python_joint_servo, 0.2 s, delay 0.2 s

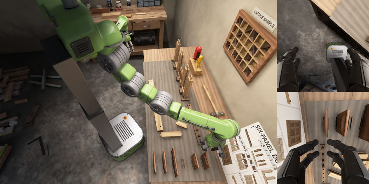R joints 65 31 24 42 139 120 -70, 319 -697 140, 0 1 -100, -82 57 0, 22, tips 19 -19 146, 18 19 147, -18 18 147, -18 -18 147. L joints 19 -33 89 56 60 -148 131, 427 314 231, 0 0 -100, 0 -100 0, 126, tips 18 74 147, 18 -74 147, -18 -74 147, -18 74 147. Torso joints 817. Base. Camera -101 -699 989, 31 54 -78, 81 -58 -8
right.servo_j([1.128, 0.544, 0.411, 0.736, 2.432, 2.091, -1.229])
right.gripper.move(0.022)
right.move_thumb(0.019, -0.019, 0.146)
right.move_index(0.018, 0.019, 0.147)
right.move_middle(-0.018, 0.018, 0.147)
right.move_ring(-0.018, -0.018, 0.147)
left.servo_j([0.328, -0.574, 1.553, 0.986, 1.046, -2.578, 2.288])
left.gripper.move(0.126)
left.move_thumb(0.018, 0.074, 0.147)
left.move_index(0.018, -0.074, 0.147)
left.move_middle(-0.018, -0.074, 0.147)
left.move_ring(-0.018, 0.074, 0.147)
torso.move(0.817)
base.move(0.000, 0.000, 0.000)

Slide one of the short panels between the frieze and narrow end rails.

right.servo_j([1.140, 0.530, 0.424, 0.746, 2.431, 2.102, -1.246])
right.move_index(0.018, 0.018, 0.147)
right.move_middle(-0.018, 0.019, 0.147)
left.servo_j([0.333, -0.609, 1.570, 1.013, 1.051, -2.583, 2.287])
base.move(-0.058, -0.005, 0.000)
